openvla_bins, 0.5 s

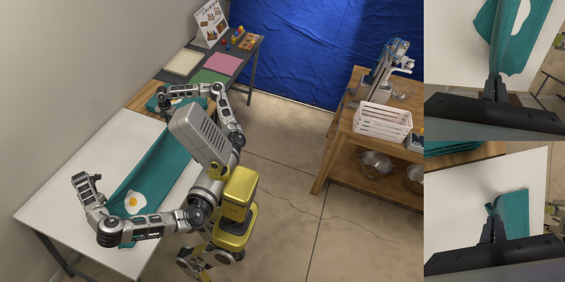R -237 -93 1761, 10 73 68, 91 21 -37, 4. L -488 307 1372, 11 73 68, 90 21 -37, 4. Base. Camera 1385, 4 -68 -73

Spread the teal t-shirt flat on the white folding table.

115 140 148 128 130 126 12 116 139 148 127 129 128 0 128 128 128
